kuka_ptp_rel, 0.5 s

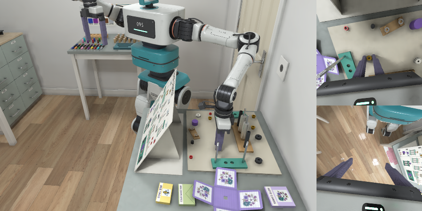R joints 128 34 -92 107 -54 99 -105, 355 -117 1167, 0 0 -100, 0 100 0, 128. L joints 100 95 -120 89 -90 70 -61, 320 600 829, 0 0 -100, -82 -57 0, 24. Torso joints 378. Base. Camera 1054 912 1539, -63 -56 -55, -65 76 -3

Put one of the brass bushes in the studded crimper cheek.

L: PTP_REL {A1 1.01, A2 0.44, A3 2.75, A4 -0.76, A5 -0.02, A6 3.74, A7 -1.19}
L: GRIP(9.4)
